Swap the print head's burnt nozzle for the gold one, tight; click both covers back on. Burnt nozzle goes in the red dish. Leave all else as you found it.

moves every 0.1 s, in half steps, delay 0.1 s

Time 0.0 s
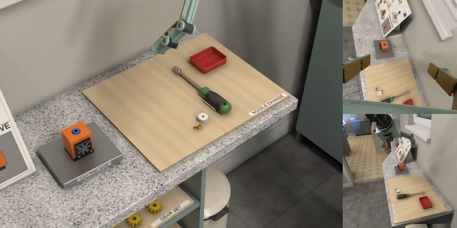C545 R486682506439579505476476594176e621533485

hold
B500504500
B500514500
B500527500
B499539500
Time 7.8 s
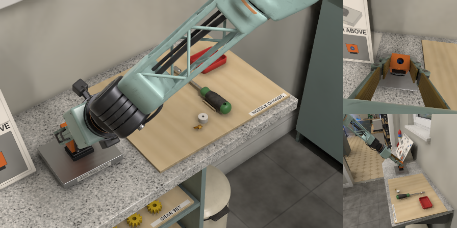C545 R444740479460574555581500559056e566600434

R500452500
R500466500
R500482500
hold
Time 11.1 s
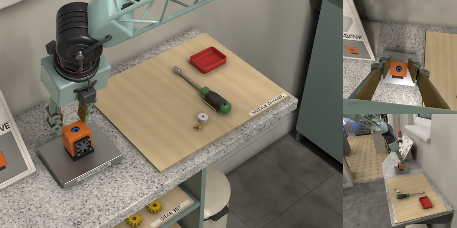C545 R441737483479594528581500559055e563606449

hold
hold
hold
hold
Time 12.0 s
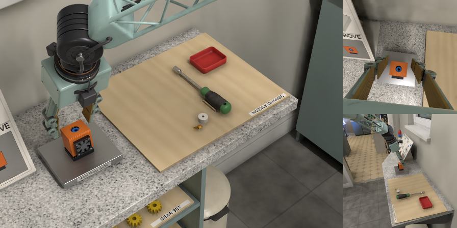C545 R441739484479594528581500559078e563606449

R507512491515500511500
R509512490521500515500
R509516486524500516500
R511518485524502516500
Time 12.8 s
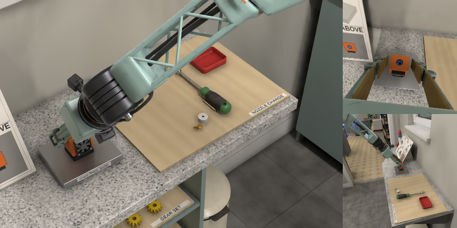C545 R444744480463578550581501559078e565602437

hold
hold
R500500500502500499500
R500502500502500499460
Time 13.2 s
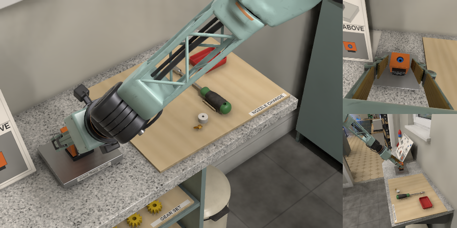C545 R444745479460574554581501558078e565603434

R500502500500500500460
R500500500500500500460
hold
R500500500500500500460
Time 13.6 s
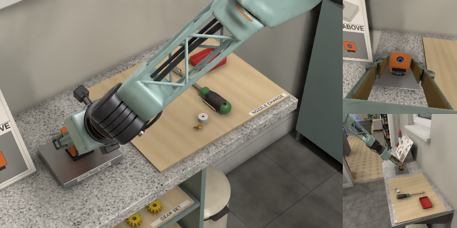C545 R444745479461574555581500558068e564603434

R500500500500500500460
R500500500500500500490
R500500500500500500490
R500500500500500500490
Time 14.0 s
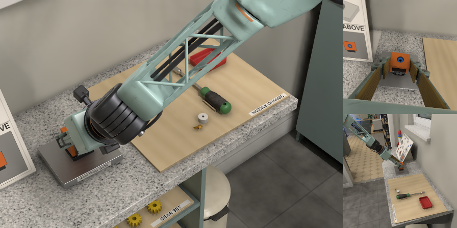C545 R444745479461574555581500558054e564603434

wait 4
R500486500
R500470500
R502448499
R500434500
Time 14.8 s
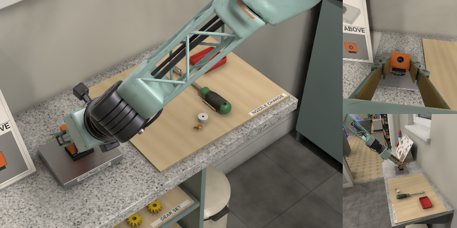C545 R444743479460573555581500558054e565601433

R500436500
R498450501
R500474500
R500492500
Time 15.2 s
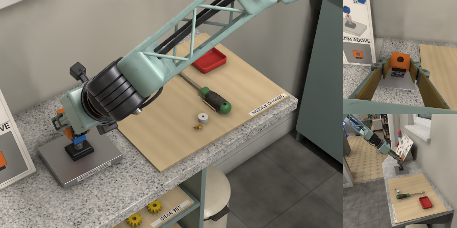C545 R444730479460574554581500558054e570594434

hold
hold
hold
R514496520501500502500
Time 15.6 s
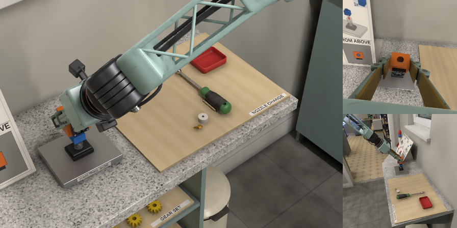C545 R444729479461574555581500558054e570594434

R530492542503500503500
R546494566504498505500
R555502579505500502500
R560514586504500500500
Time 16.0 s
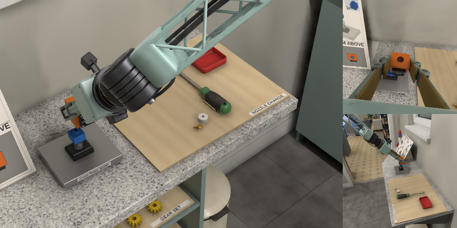C545 R450728487458571556581501559054e574589438

R561524588
R560536586502502499500
R556548581
R550556573499500498500
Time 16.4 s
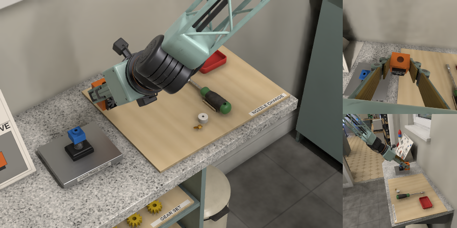C545 R463733505457570557580501559054e577586449

R544564562
R528566538499502496500
R512560515499502498500
R503544501
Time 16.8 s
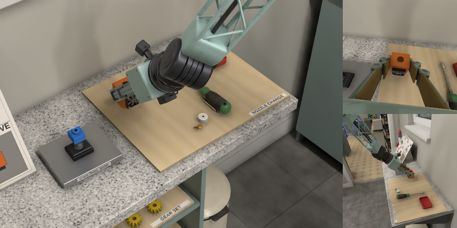C545 R472746518457571557580501560054e575590458

R500528500
hold
R502502499
hold
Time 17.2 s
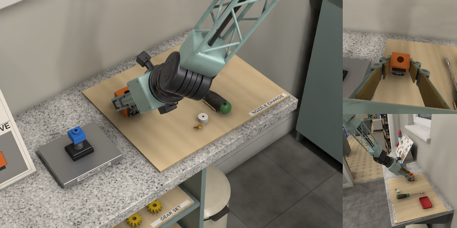C545 R472753518458571557581500559054e572595459

hold
R500502500500500500523
hold
hold
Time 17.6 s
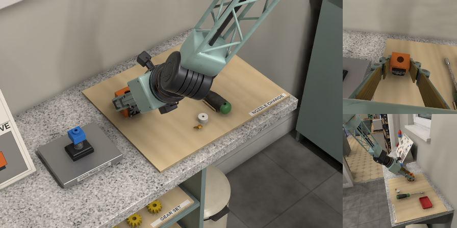C545 R472753518458571557581501559054e572595459

R500500500
hold
hold
hold
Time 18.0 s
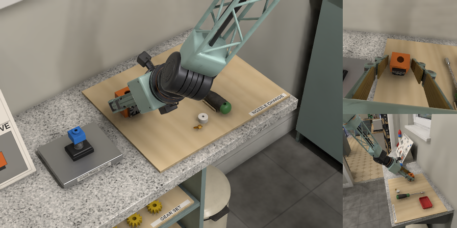C545 R472753518458571557581500559078e572595459

hold
R502476495
R507450491
R510422483
R507414474500500500474
R486426448
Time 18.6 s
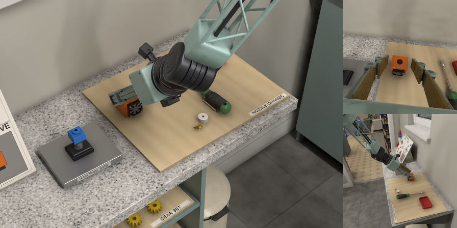C545 R473743516457570557580501559078e577588457

R463450424
R449474410501502497500
R448482407
R445492406499500498500
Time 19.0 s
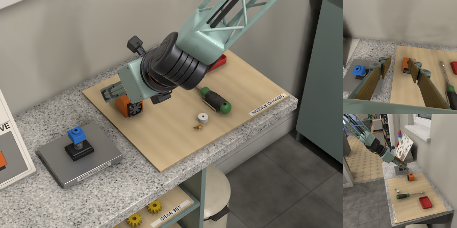C545 R467731502458571557581500559052e580582447

R445500406
R447502409497500499500
R451504414496500500500
R461508434496500500500
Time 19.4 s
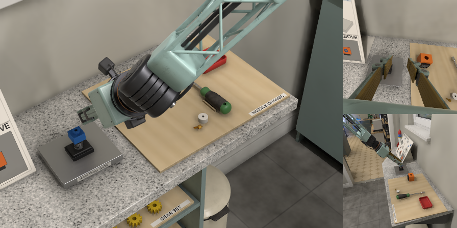C545 R456730482460572557581499558052e575588435

R473508455496498500500
R487504479
R496502495
hold
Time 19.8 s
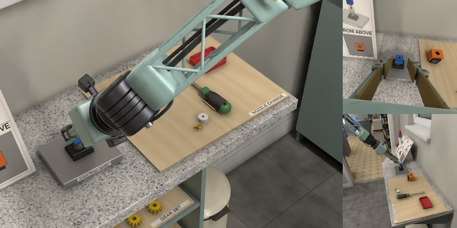C545 R450732471462574555582499558052e572592429

hold
hold
R494512511
R485526521
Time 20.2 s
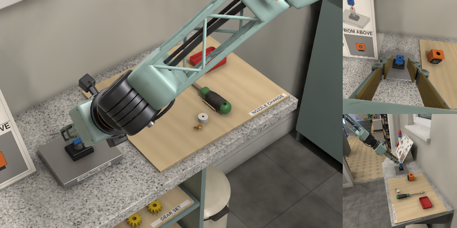C545 R450732471460574554581500559052e572592429

R479538528
R481536527501500502500
R484532526
R487524520
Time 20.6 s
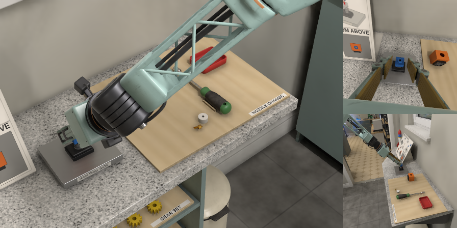C545 R446739476461574555581500558052e568598432

R491512510
hold
R500500500
R500500500500500500473
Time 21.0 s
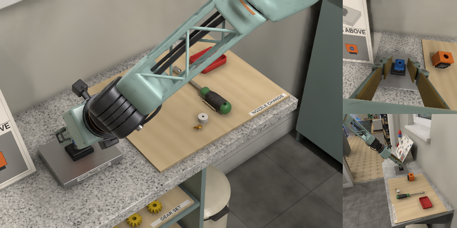C545 R444742479461574555581500558052e566601434

hold
hold
hold
hold
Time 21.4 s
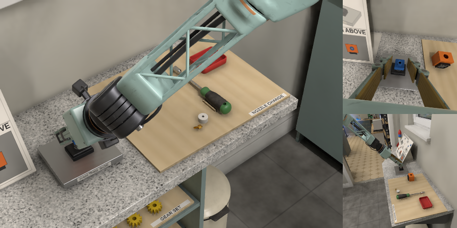C545 R444742479460574555581500558052e566601434

hold
hold
hold
hold
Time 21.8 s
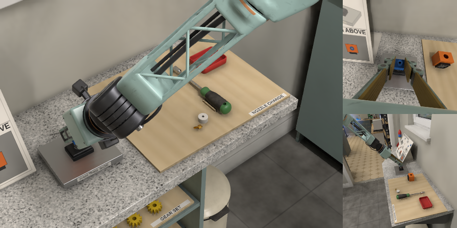C545 R444742479461574555581500558029e566601434

hold
R500500500500500500494
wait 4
R500490500
R500480500
R501466502
R500462500
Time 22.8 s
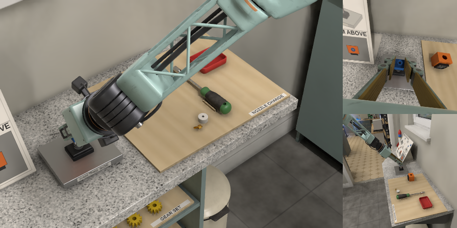C545 R444739479460574555581500558029e566600434

R500466500
R500472500
R500482500
R500494500
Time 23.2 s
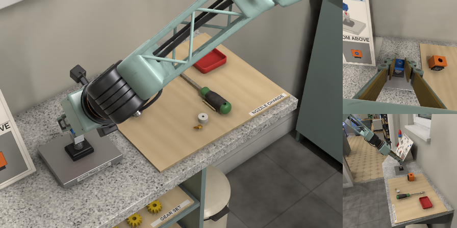C545 R444732479460574555581500558029e569596434

hold
hold
R521502509503500501500
R545504521
